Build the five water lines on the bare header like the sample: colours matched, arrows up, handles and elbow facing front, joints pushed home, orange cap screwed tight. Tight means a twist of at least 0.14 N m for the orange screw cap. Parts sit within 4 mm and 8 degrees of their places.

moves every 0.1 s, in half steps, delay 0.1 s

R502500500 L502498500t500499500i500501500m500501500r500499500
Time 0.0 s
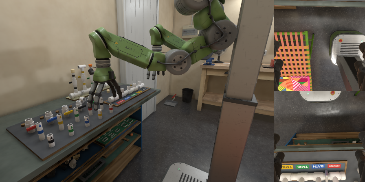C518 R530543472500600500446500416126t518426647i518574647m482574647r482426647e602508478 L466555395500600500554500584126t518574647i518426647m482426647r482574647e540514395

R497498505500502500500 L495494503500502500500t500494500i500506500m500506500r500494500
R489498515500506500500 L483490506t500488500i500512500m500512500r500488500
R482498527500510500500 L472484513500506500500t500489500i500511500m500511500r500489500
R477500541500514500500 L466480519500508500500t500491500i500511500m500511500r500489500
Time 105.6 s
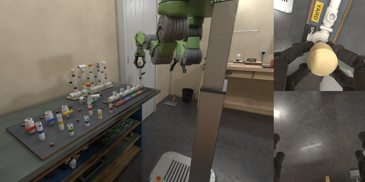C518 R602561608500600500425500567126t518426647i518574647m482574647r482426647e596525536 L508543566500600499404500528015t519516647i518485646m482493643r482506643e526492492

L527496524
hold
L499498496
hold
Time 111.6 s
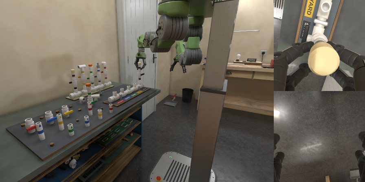C518 R603561608500600500425500567126t518426647i518574647m482574647r482426647e596525536 L506548575492599488405496531015t519516647i518485645m482493643r482506643e526487507

Le499530504
Le501526504
Li500513495e501526504
Le501526504
L503506495
L511484493
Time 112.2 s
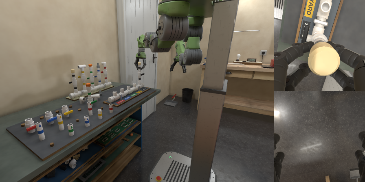C518 R602561608500600500425500567126t518426647i518574647m482574647r482426647e596525536 L506548575492599488405496531015t519516647i518485645m482493643r482506643e526488507

L522462488
L539460484
L550474479
L536490480
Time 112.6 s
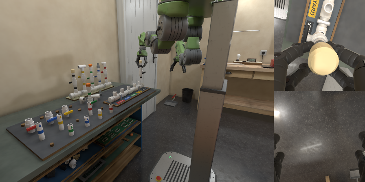C518 R602561609500600500425500567126t518426647i518574647m482574647r482426647e596525536 L510543574492599488405496531015t519516647i518485645m482493643r482506643e528486505

Le506540507
L501498496
Le497538513
hold
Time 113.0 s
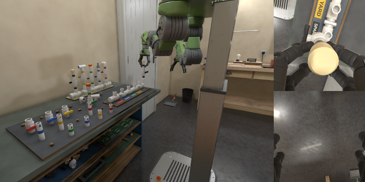C518 R603561608500600500425500567126t518426647i518574647m482574647r482426647e596525536 L515542572492599488405496531015t519516647i518485645m482493643r482506643e530486503

hold
hold
hold
hold
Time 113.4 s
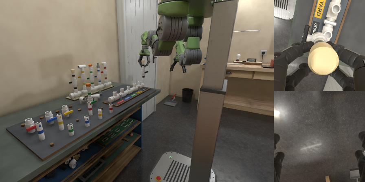C518 R602561608500600500425500567126t518426647i518574647m482574647r482426647e596525536 L514542572492599488405496531015t519516647i518485645m482493643r482506643e530486503

hold
hold
hold
hold
